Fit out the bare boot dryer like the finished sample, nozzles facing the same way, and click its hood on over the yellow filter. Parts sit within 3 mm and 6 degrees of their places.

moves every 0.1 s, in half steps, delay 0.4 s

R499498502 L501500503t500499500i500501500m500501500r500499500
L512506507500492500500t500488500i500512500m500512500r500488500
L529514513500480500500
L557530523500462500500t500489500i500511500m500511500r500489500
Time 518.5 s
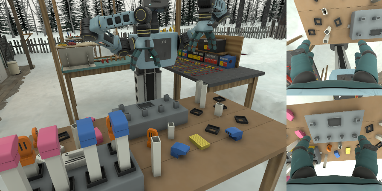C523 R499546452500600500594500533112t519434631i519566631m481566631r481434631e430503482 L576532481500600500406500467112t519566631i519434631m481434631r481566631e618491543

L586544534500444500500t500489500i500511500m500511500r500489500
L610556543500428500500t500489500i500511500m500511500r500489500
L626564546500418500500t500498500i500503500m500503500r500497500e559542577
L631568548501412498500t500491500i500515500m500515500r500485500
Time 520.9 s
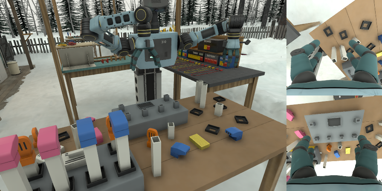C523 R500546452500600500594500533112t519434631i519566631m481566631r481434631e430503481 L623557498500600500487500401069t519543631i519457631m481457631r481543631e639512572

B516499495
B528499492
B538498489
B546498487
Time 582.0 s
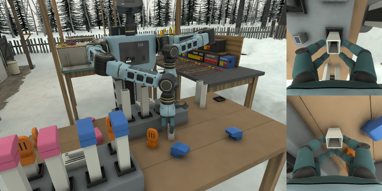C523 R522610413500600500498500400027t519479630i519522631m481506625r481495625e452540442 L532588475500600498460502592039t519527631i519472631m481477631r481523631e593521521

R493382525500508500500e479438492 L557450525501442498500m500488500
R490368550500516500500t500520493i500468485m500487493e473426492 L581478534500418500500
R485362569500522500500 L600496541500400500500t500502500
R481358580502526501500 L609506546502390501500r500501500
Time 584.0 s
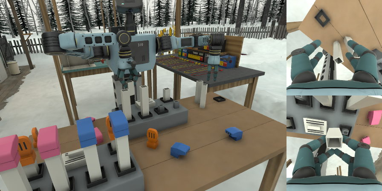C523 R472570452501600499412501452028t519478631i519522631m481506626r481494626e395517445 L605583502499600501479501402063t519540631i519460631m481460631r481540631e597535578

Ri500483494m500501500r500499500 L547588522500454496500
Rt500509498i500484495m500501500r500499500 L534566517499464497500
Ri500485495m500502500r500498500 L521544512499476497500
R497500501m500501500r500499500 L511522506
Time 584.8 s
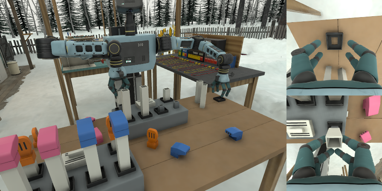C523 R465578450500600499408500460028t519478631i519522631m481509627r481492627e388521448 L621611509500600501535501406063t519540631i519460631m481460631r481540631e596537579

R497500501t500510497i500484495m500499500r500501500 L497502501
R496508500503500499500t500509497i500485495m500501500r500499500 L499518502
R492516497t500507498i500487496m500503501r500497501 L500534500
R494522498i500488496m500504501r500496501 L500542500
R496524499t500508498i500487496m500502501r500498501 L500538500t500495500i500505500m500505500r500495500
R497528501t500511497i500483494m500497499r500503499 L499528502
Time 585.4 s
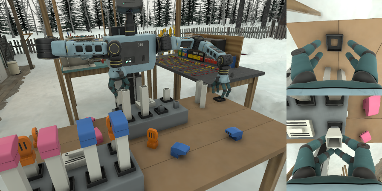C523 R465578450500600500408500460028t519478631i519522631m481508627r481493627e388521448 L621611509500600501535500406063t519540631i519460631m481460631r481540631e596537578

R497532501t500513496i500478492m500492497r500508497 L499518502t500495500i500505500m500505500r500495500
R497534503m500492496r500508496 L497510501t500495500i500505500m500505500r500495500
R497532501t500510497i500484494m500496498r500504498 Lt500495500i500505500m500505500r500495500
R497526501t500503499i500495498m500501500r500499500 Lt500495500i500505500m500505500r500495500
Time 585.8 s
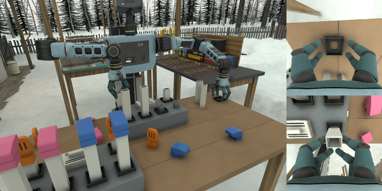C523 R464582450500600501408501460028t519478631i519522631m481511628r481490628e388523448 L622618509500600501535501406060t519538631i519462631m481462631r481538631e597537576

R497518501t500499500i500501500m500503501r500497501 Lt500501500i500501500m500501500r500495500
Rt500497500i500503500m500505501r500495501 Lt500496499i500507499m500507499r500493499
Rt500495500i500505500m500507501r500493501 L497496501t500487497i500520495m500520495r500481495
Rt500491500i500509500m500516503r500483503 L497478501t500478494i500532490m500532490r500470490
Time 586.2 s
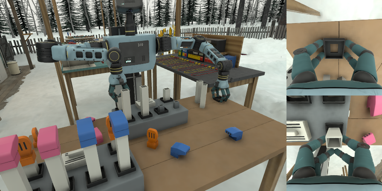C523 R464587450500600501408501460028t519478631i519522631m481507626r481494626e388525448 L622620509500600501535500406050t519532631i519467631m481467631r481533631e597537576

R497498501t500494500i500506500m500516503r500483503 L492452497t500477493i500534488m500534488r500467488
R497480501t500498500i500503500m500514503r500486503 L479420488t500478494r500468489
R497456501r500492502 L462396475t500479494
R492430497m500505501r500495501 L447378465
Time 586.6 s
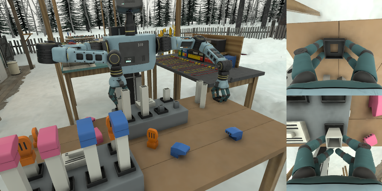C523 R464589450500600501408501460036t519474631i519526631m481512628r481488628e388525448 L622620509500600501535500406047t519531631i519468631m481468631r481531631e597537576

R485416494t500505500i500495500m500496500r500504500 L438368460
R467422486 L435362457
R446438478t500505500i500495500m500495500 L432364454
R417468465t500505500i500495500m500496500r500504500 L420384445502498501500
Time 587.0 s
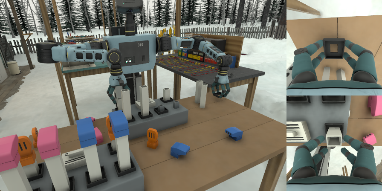C523 R464585450500600501408501460045t519470631i519530631m481527631r481473631e387524448 L618607506501600500535500406046t519530630i519468631m481469631r481530631e596536578

R392494452t500501500i500498500m500499500r500501500 L405408435
R371514444t500506499i500490498m500491498r500509498 L385444424e518458417
R361524438t500501500i500498500m500499500r500501500 L375470416499498502500
R356528439499498502500t500509497i500487496m500487496r500513496 L369490411
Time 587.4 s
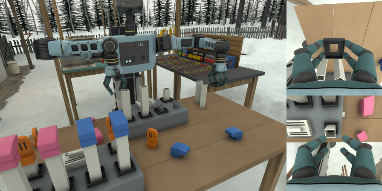C523 R459573447501600500408501460035t519475631i519526631m481524631r481476631e380523454 L608585499501600500535500406046t519530630i519468631m481469631r481530631e598533574

R357528437t500500501i500501501m500502501r500498501 L367500409499496502500
R356528439t500499501m500503501r500497501 L367508409e492456371
R357528437e470532570 L367512409
R356528439e480528554 L367514409499498502500
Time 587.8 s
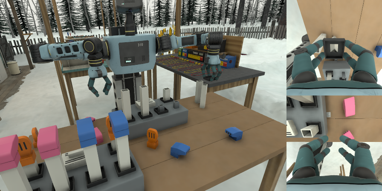C523 R438574438502600501408502460025t519479631i519520631m481519630r481481630e366531469 L590576486501600501537500407045t519530630i519468631m481469631r481530631e601527559

R358528439e484520543 L367516410
R358526439i500501500e491514529 L369518411497498501500
R359526437499498504500 L374520415497498501500
R361526438 L394530429
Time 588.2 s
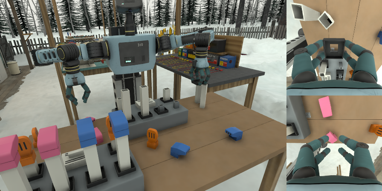C523 R415579427502600501409502459025t519479631i519520631m481520631r481480631e360537481 L568577471501600501538501407045t519530630i519468631m481469631r481530631e599520537

R368528443 L418542444
R389536453 L449548466
R417542465 L471546481497498501500
R448548479 L488534493
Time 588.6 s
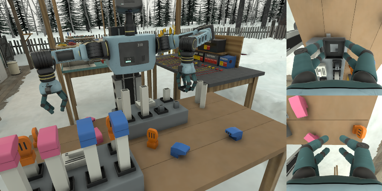C523 R392583416502600501409502459026t519479631i519521631m481521631r481479631e359538485 L547580456501600502539501408045t519530630i519468631m481469631r481530631e589517516

R470544489
R484532496
hold
hold
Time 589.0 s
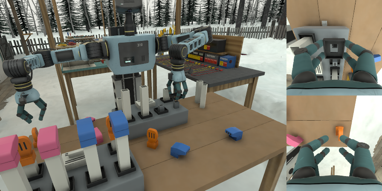C523 R374590409501600501409502459026t519479631i519521631m481521631r481479631e360537483 L538587450501600501540501408045t519530630i519468631m481469631r481530631e585520509

hold
hold
hold
R504498501
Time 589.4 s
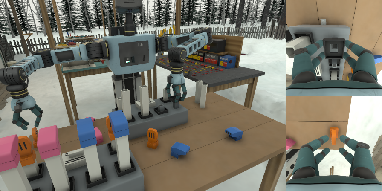C523 R371595408500600501409501459026t519479631i519521631m481521631r481479631e360537483 L537589450501600501540500408045t519530630i519468631m481469631r481530631e585521508

R506496502 L503500503
L505500504
hold
hold
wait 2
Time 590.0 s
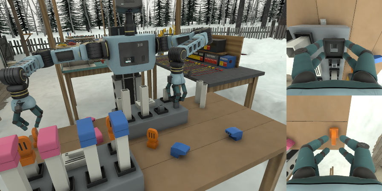C523 R372595407500600501409500459026t519479631i519521631m481521631r481479631e360537483 L538589450501600501540500408045t519530630i519468631m481469631r481530631e585521509

R501512503498500499500 L502506501
R503528503497500501500 L502512501502502501500
R503544503 L502520501
R501550503 L502522501
R500548504e504508495 L501530503
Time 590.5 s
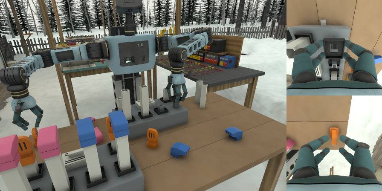C523 R372595407500600501409500458026t519479631i519521631m481521631r481479631e360537483 L538589450501600501540500408045t519530630i519468631m481469631r481530631e585521509

R500540504t500506500i500494500m500495500r500505500 L501536503
R501528503 L501538503
R501520503t500506500i500494500 L501536503t500484496i500526492m500526492r500476493
Rt500506500i500494500m500495500r500505500 L501528503t500495499i500509498m500509498r500492498
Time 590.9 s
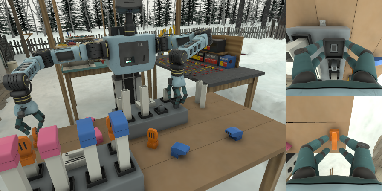C523 R372603407500600500409500458026t519479631i519521631m481521631r481479631e360537483 L538593449501600502539501408045t519530630i519468631m481469631r481530631e585522508

Rt500506500i500494500m500495500r500505500 L501520503t500501500i500499500m500499500r500501500
Rt500503500i500497500r500505500 Lt500503500i500497500m500497500r500503500
Rt500500499i500499499m500501500r500502500 Lt500505500i500495500m500495500r500505500
Rt500509496i500486494m500488495r500511495 Lt500507500i500493500m500493500r500507500
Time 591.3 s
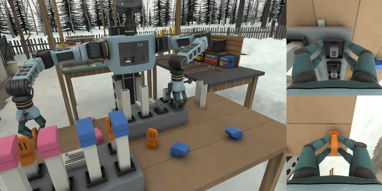C523 R372607407500600500409500458013t519486631i519515631m481516631r481484631e360538482 L538599450501600502539501408046t519531630i519468631m481468631r481531631e584525507

R501496503t500517492i500475487m500477488r500522489 L501498503i500495500m500495500r500508500
R503476503500498500500t500523489i500467481m500469482r500530483 L501480503t500503501m500497500r500508501
R512454507500494500500i500468481r500529483 L504458506500498500500i500499500r500506501
R537436516501484498500t500521489r500528483 L516440514499494502500r500501500
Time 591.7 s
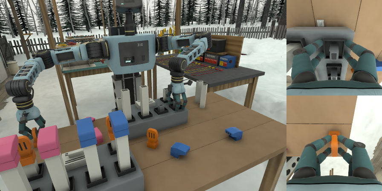C523 R372607408500600500409500458011t519487631i519514631m481514631r481487631e360538482 L538600450501600501539501408056t519536630i519463631m481464631r481535630e584526507

R567430527503470499500 L535432528499486502500t500494500i500506500m500506500r500493500
R599428539505456498500 L566432548500474500500t500489500i500512500m500511500r500488500
R623428548507444498500 L591434566500462500500i500511500m500511500r500488500e553474594
R637430555509436499500 L610438579500454500500t500495500i500505500m500505500r500495500e553476611
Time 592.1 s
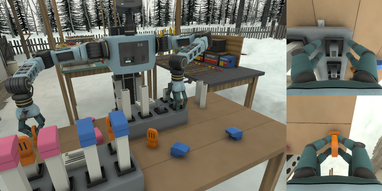C523 R374602408500600500410500456008t519489631i519513631m481513630r481489630e360538484 L539595450500600501540501408062t519539631i519461631m481461631r481542631e585524508

R643432557508434501500 L616438585500450500500t500498500i500503500m500504500r500495500e551488623
R643432557508434501500 L618438586500450500500t500494499i500508499m500508499r500492499e541496626
R644432555508434501500 L616440585502450501500t500499500i500502500m500502500r500497500e532510621
R646432556509434499500 L609452581503454499500e522516608
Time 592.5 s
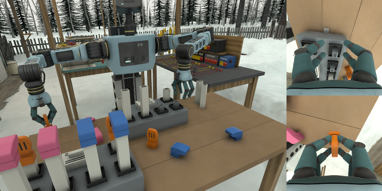C523 R392590415500600502426502432008t519489631i519513631m481513630r481489630e360537483 L552584459500600500556501417042t519529631i519471631m481470631r481531631e593519523

R645432558510432502500 L599468573503458499500e514522595
R645432558510432502500 L582496560503466499500
R645432558509432503500 L566522548503472499500
R646432556508434503500e592434406 L545538534501480498500
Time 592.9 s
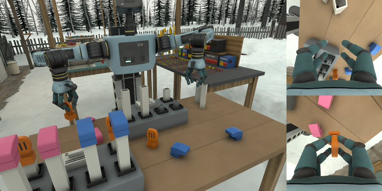C523 R415579423497600506456504410008t519489631i519513631m481513630r481489630e363534474 L571574472499600500577501436037t519527631i519474631m481474631r481526631e600520543

R643434557508434503500e605428413 L528540523501488498500
R637440555507436505500 L512528513
R629450554507440505500 L504516508
R613480546506448502500
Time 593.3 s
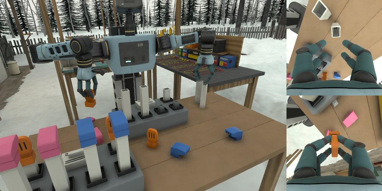C523 R439568432492599509493508401008t519489631i519513631m481513630r481489630e375525459 L583576481499600501587501451038t519528631i519473631m481473631r481527631e601524555

R592512538504458501500 L499500502
R564534528504470501500
R541540517502482501500
R518532509
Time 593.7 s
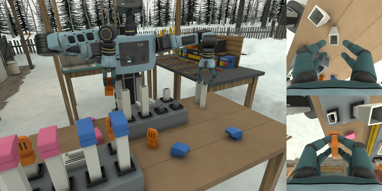C523 R461559440486599508527511404008t519489631i519513631m481513630r481489630e393515447 L585580482500600501588500453038t519528631i519473631m481473631r481527631e601526557

R507518505
hold
hold
R497498501501500498500
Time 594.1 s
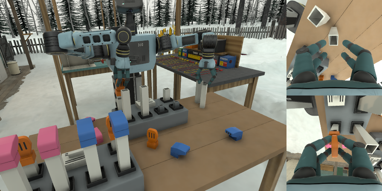C523 R470565444484598507540513409008t519489631i519513631m481513630r481489630e402515443 L585579482500600501588500453038t519528631i519473631m481473631r481527631e601526557

R497498501
hold
hold
hold
R496500500 L496498500
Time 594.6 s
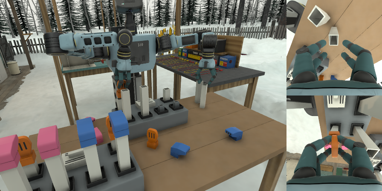C523 R470566444484598507540513409008t519489631i519513631m481513630r481489630e402516443 L585579482500600501588500453038t519528631i519473631m481473631r481527631e601526557

hold
hold
hold
hold
R496506505498500499500 L497508501
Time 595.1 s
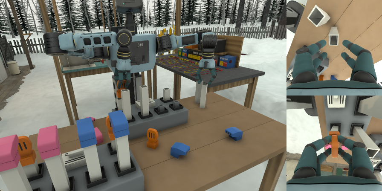C523 R470566444485599508540513409008t519489631i519513631m481513630r481489630e402516443 L584579482500600501588500453038t519528631i519473631m481473631r481527631e601526556

R495512507 L496518500500498500500
R495514507499500497500 L496534500
R497512503 L496544500
R495508502 L497546501
R492504504 L499540502t500494500i500506500m500506500r500494500
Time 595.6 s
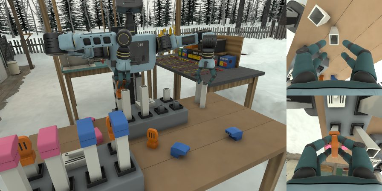C523 R470567444485599507540513409008t519489631i519513631m481513630r481489630e401516443 L584580482500600501588500453038t519528631i519473631m481473631r481527631e601526556

R490502505 L499530502t500497499i500503499m500503499r500496499
R489502507 L499520504t500491497i500514496m500514496r500486496
R489504507497500497500 L497512501t500495500i500505500m500504500r500495500
R489506507495498492500t500520490e475500510 Lt500497501m500503501
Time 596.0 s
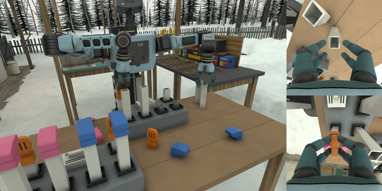C523 R469569444486599507540512409008t519489631i519513631m481513630r481489630e400517443 L584587482500600501588501453038t519528631i519473631m481473631r481527631e601528556

R489512507491498484500 Lt500503502i500496502m500501502r500499502
R487516506489500477500 Lt500499500i500502500m500501500r500499500
R489518507491500479500 Lt500490496i500515495m500513495r500486495
R492518505494500483500 Lt500480492i500528488m500525488r500475488
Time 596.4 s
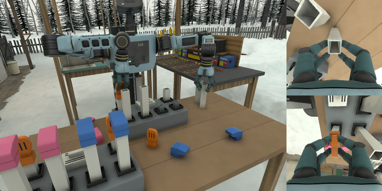C523 R468569445487599506540511409008t519489631i519513631m481513630r481489630e398518444 L584591482500600501588501453024t519521630i519480630m481482629r481518630e601528556

R495516502495500490500 L499498502t500479491i500531485m500528486r500472485
R497514501 Lm500519490r500482490
Lt500480492i500531484r500483491
hold
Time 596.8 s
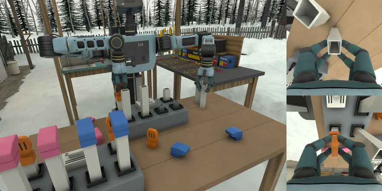C523 R466572446498600500541501409008t519489631i519513631m481513630r481489630e391520447 L584591482500600501588501453022t519520630i519481631m481487629r481512629e601528556

hold
hold
Rt500510496i500482492m500484493r500515493 L496476500
Rt500500499i500500501m500501500r500501500 L491452497500504500500
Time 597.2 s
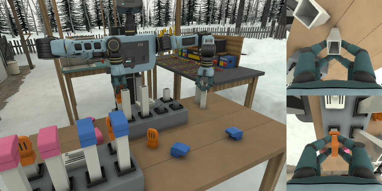C523 R466574446501600499541498409008t519489631i519513631m481513630r481489630e389521448 L584591482500600501588501453021t519518630i519481631m481494626r481505626e601528556

Rt500498500i500502500m500502500r500498500 L470430483500512500500
Rt500496500i500504500m500504500r500496500 L447420465500520500500e496460452
Rt500493500i500506499m500506500r500493500 L418412446500530500500
R497496501t500493500i500506499m500507500r500493500 L399408433500538500500
R497478501t500496500i500504499m500503500r500495500 L387408426500544500500
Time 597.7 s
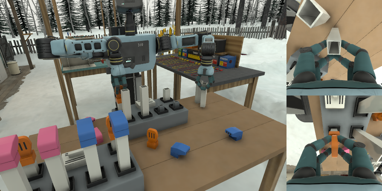C523 R466574446501600499541498409011t519488631i519514632m481514631r481488631e389521448 L583586481500600501588500452021t519518630i519481631m481494626r481505627e601527555

R497454501i500501500r500498500 L383408423499544502500
R500428500500502500500 L382408422499544502500e446438386
R507410494500504500500 L381408424499544502500
R520414480500514500500 L388420429497542501500
